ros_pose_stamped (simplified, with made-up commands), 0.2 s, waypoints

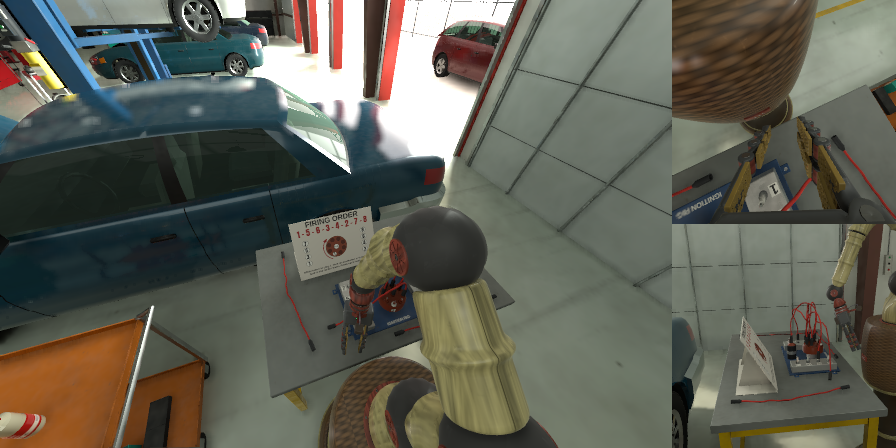R 264 31 153, -34 21 -92, 39 92 6, 42. Base. Camera 51 165 1006, 66 -23 -71, -32 -95 0
pose: {position: {x: 0.2636, y: 0.0307, z: 0.1529}, orientation: {x: -0.191, y: -0.960, z: -0.072, w: 0.192}}
gripper: {position: 0.0420}
base: {forward: 0.0000, left: 0.0000, turn_left: 0.000}

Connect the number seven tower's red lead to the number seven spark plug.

pose: {position: {x: 0.2977, y: 0.0512, z: 0.1395}, orientation: {x: -0.050, y: -0.978, z: -0.052, w: 0.193}}
base: {forward: 0.0000, left: 0.0002, turn_left: 0.000}
